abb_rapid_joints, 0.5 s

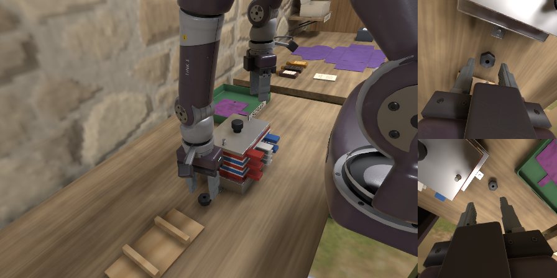R joints 1 26 13 117 1 24 -52, 398 -193 999, 0 1 -100, 77 -64 -1, 47. L joints -12 33 44 91 0 13 -70, 395 120 871, -1 0 -100, -99 -14 1, 47. Torso joints 790. Base. Camera 109 478 1324, 49 -67 -56, -83 -55 -6
T_ROB_R: MoveAbsJ [1.0,26.0,13.2,117.1,1.3,23.9,-52.4], vmax, fine, tool0;
T_ROB_R: g_MoveTo 47.1;
T_ROB_L: MoveAbsJ [-11.5,32.6,43.6,90.7,0.0,13.5,-70.3], vmax, fine, tool0;
T_ROB_L: g_MoveTo 47.4;
Set_torso [789.5];
Set_base [0.0,0.0,0.0];

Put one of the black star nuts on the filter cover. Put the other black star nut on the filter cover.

T_ROB_R: MoveAbsJ [4.9,39.7,19.6,110.2,-0.3,10.6,-63.6], vmax, fine, tool0;
T_ROB_L: MoveAbsJ [-11.6,32.5,43.7,90.8,-0.3,13.5,-70.1], vmax, fine, tool0;
Set_base [0.0,-0.1,0.0];
